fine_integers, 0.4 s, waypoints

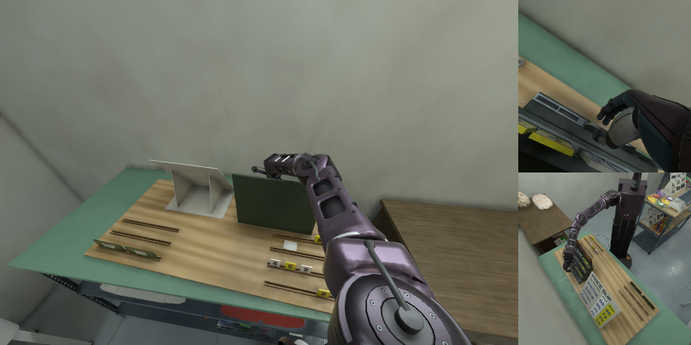R 564 -443 92, -15 28 -95, 54 -78 -31, 16, tips 12 25 104, 20 54 105, 6 53 105, -8 34 53, -18 33 48. Base. Camera 121 -54 682, 63 -46 -63, -59 -81 0
56365,-44341,9165,-27003,-8305,896,1616,1210,2464,10444,1996,5366,10533,551,5314,10522,-821,3374,5281,-1785,3302,4767,0,0,0

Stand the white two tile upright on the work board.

55559,-43748,16165,-26053,-8977,285,1665,1207,2476,10444,1994,5399,10539,546,5303,10438,-819,3371,5502,-1772,3286,4948,-24,-26,-3
